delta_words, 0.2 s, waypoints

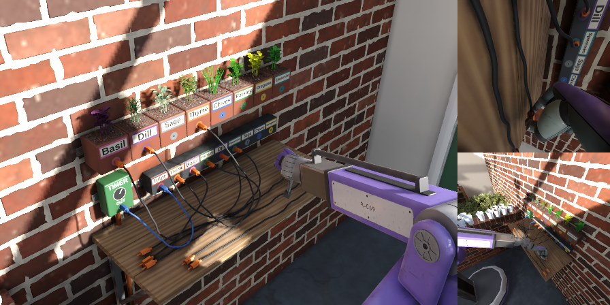R 231 851 1270, 61 57 56, -69 3 72, 0, tips 15 38 122, 16 63 122, 7 32 71, -8 28 65, -17 31 56. Base. Camera 878, 0 53 85, 100 0 0

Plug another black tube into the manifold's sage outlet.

R left 2 up 24 tipnear 1 ccw 2t501514495i502487497m500501500r500501498l500500501 B500500500
